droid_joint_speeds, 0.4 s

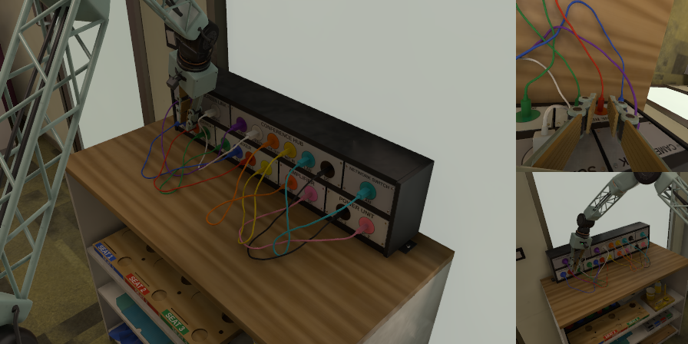R joints 60 41 88 28 37 11, 585 -778 104, 38 -11 -92, 92 0 38, 24. Torso joints 49. Base. Camera -547 -4 817, 60 -57 -56, -69 -73 0

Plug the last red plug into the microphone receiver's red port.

[-0.01, -0.31, 0.14, -0.09, 0.15, 0.13, 0.86, 0.000, 0.000, 0.000, 0.002]
